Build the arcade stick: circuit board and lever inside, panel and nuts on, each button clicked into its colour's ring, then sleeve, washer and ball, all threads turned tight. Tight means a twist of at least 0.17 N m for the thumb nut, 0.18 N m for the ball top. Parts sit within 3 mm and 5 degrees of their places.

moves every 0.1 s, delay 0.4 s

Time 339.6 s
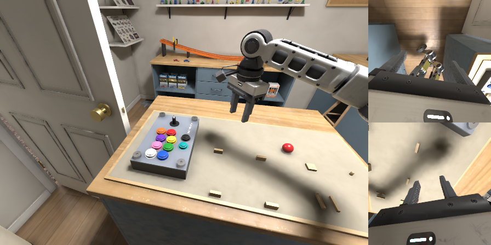C537 R546575356500600500461500592050e594537308 L395561247500600500543500590110e374536185

R551507487
R548514489
R536527492
R523537495
R511532497
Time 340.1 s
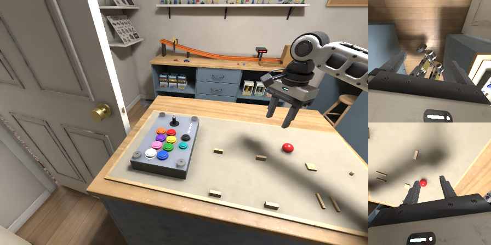C537 R575575349500600500461500592050e610536290 L395561248500600500543500590110e374536185

R504521499
R500511500
hold
hold
R500500500
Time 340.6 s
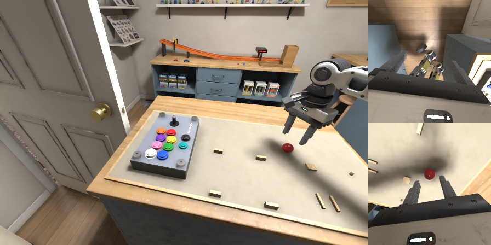C537 R589590345500600500461500592050e617536279 L395561248500600500543500590110e374536185

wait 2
R500508500
R500516499
R500521499
R500522500
R500518500
R499511500
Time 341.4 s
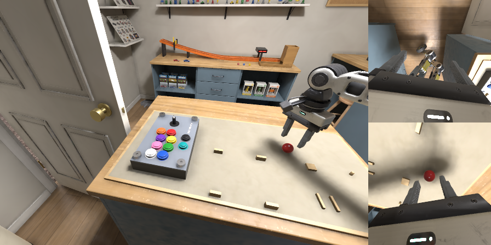C537 R589592345500600500461500592050e617536279 L395561248500600500543500590110e374536185

R499505500
R500502500
hold
R500500500500500500475
hold
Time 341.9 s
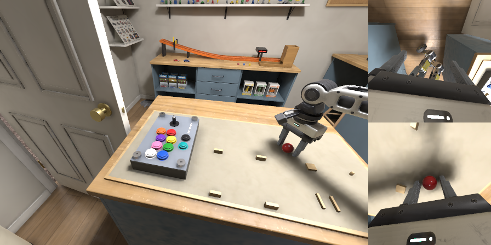C537 R589602345500600500461500592050e617537279 L395561248500600500543500590110e374536185

hold
hold
hold
hold
R500488500
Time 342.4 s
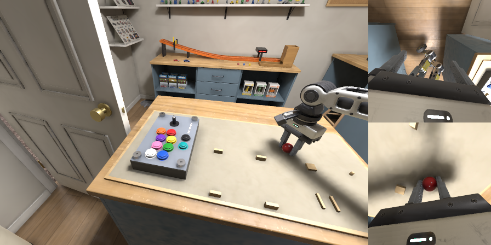C537 R589603345500600500461500592033e617537279 L395561248500600500543500590110e374536185

R500475500
R498461500500499500500
R495451501500498500500
R487449503500493500500
R476454506500487500500
R464465509499481500500e485498528 Le500501500
R455477512499476500500e480497533
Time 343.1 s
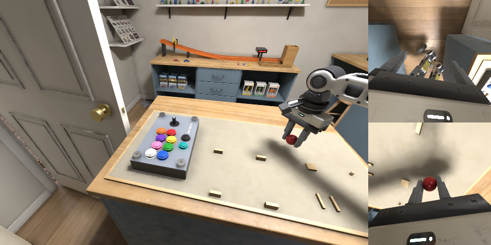C537 R588591345500600500460500592033e617536279 L395561248500600500543500590110e374536185

R449488513500473500500e476497534 Le500501500
R447496513500472500500
R446499513500471500500
R446500514500471501500
R446500514501471501500
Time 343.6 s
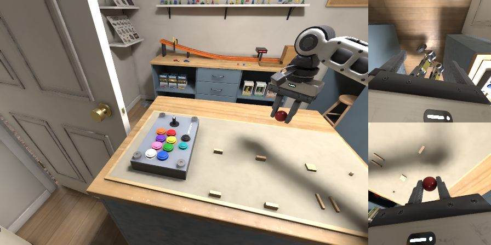C537 R573572349500600500437500577033e611536290 L395561248500600500543500590110e374536185

R446500513501472500500
R446500513500472500500e460496525 Le500501500
R447500513500471500500e456494523
R447500513500471501500
R446500513500472501500
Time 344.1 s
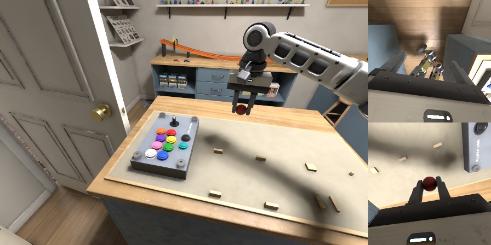C537 R541571357500600500404500528033e594536308 L395561248500600500543500590110e374536185

R446500514501472500500
R447500514501471500500
R449500513501472500500
R454501512501475500500
R468506508501483501500
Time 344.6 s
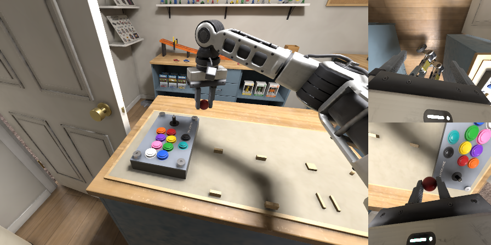C537 R515570364500600499402500480033e569533320 L395560247500600500543500590110e374536186

R484509504500491501500
R496508502e495503499 Le501496498
R499503501e499497500
Re500497500
hold
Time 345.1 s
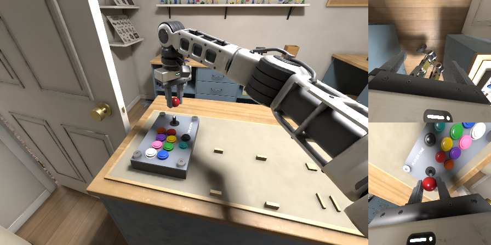C537 R489572370500600500422500437033e542531322 L395561248500600500543500590110e374536186

hold
hold
hold
R500509500
R500517500
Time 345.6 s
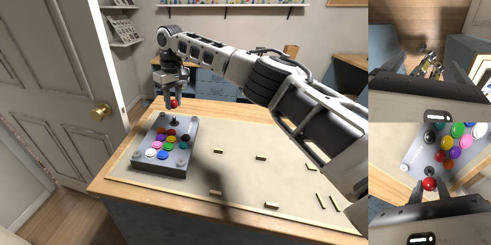C537 R488573370500600500423500436033e540531322 L395561247500600500543500590110e374536185

R500519500
R500516500
R500513500
R501510500
R501506501
hold
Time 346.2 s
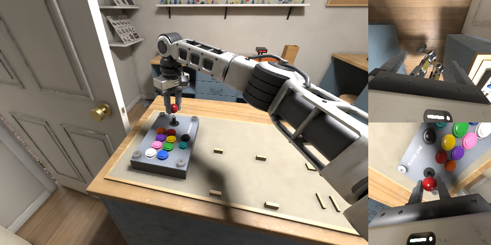C537 R488579370500600499423499436033e541534322 L395561248500600500543500590110e374536185

R500501500
hold
R500501500500504500500
R500501500500524500500
R500501500500547500500
R500501500500558500500
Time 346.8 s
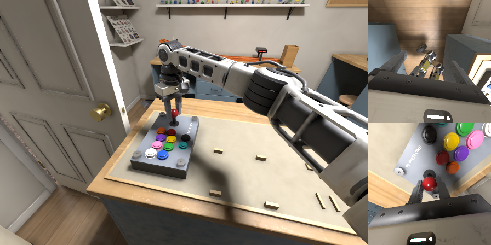C537 R488583371500600500423500436033e541536322 L395561248500600500543500590110e374536186

R500501500500560500500e500501500
R500501500500560500500
R501501501500560500500
R500501500500560500500e502501499
R500501500501560500500
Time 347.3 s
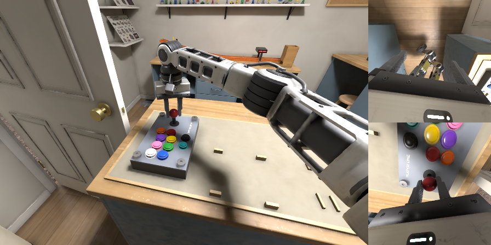C537 R488583370500600500401500489033e541537322 L395561248500600500543500590110e374536186

R500501500501560500500
R500501500500560501500
R500501500500560501500e502502500
R500501500500560500500
R500501500500560500500
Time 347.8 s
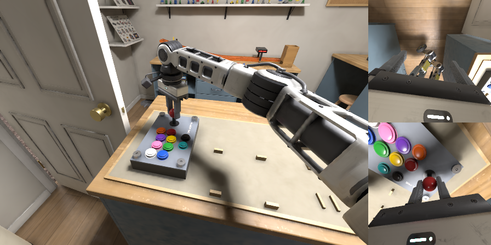C537 R488583370500600500447500585033e541537322 L395560248500600500543500590110e374536186

R500501500500560500500e500502500
R500501500500560500500
R500501500500560500500
R500501500500560500500e500502500
R500501500500560500500
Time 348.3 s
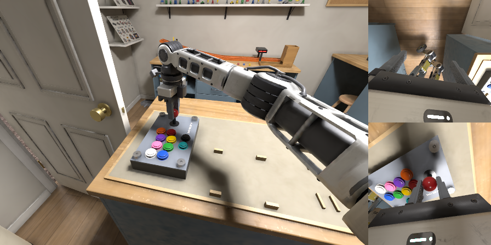C537 R488583370500600500543500590033e541539322 L395561248500600500543500590110e374536186

R500501500500560499500
R499501500500560499500e498500499
R500501500500560500500
R500501500500560500500
R500501500500560500500
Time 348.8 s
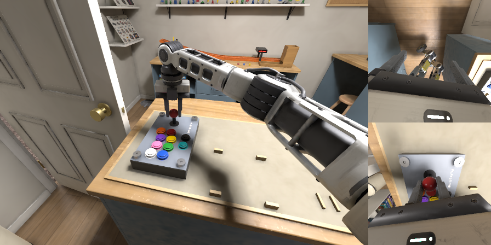C537 R488583370499600500600501500033e541540322 L395561248500600500543500590110e374536186

R500501500500560500500
R500501500500560500500e498503500
R499501500500556500500
R499501500500535500500
R499501500500513500500
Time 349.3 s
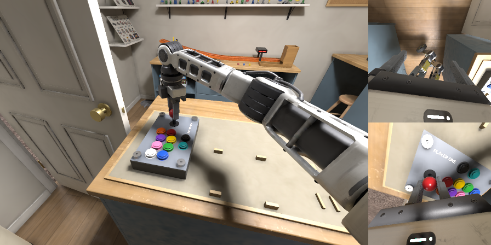C537 R488583371500600500533500406033e540542322 L395561248500600500543500590110e374536185

hold
hold
R500501500500499500510
hold
hold
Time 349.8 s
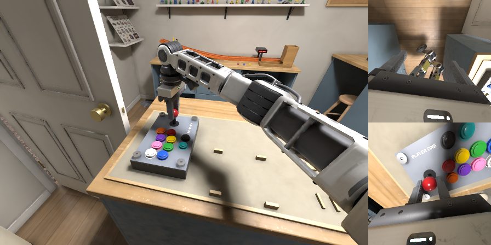C537 R488583370500600500459500409033e540543322 L395561247500600500543500590110e374536185

hold
R500500500500496500500
R500500500500475500500
R500500500500453500500e502496501
R500499500500443500500
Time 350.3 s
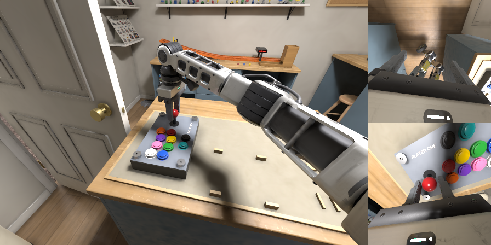C537 R488584370500600500459500409043e540543322 L395561248500600500543500590110e374536185

R500500500499441500500
R500500500499440500500
R499500500500440500500e500496501
R500499500500440500500
R500500500500441500500
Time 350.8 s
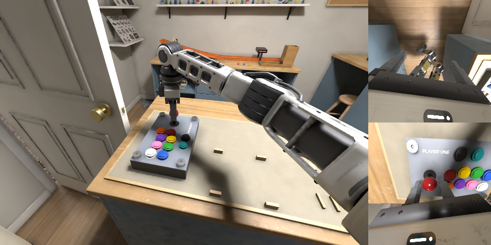C537 R488583370500600500515500401043e540542322 L395561247500600500543500590110e374536185

R500501500500441500500
R500501500500440500500e503496500
R500500500500440500500
R500499500500441500500
R500500500500441499500
